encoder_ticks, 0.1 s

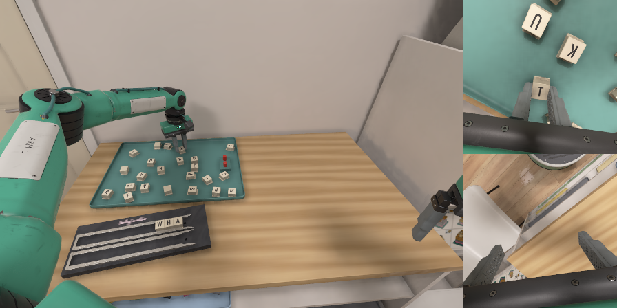R joints 108 52 -88 123 -73 97 -108, 454 -211 231, 0 0 -100, 0 100 0, 110. L joints 97 49 -118 57 106 -74 61, 708 528 25, 0 0 -100, -83 56 0, 23. Torso joints 591. Base. Head 25 38. Camera 134 37 555, 72 33 -61, 42 -91 0
3272,2644,1041,3448,1222,3150,819,110,3149,2602,710,2696,3258,1210,2737,23,591,0,0,2048,2332,2475

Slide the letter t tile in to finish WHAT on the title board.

3272,2644,1042,3449,1222,3150,819,110,3161,2607,713,2705,3255,1198,2741,0,591,0,0,2048,2331,2475
